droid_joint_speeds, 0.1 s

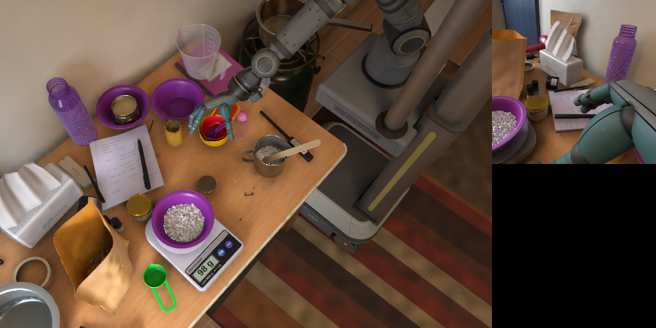R joints -49 28 20 101 46 -1 -3, 252 548 201, -34 55 -76, 84 54 2, 81, tips 13 -10 103, 18 89 104, 3 90 105. Torso joints 503. Camera -147 922 1121, 27 -36 -89, -75 -66 4

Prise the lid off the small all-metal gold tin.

[-0.33, 0.36, -0.32, -0.22, -0.14, 0.04, -0.09, 0.00, 0.000, 0.000, 0.000, 0.000, 0.000, 0.000, 0.000, 0.000, 0.000, 0.000]
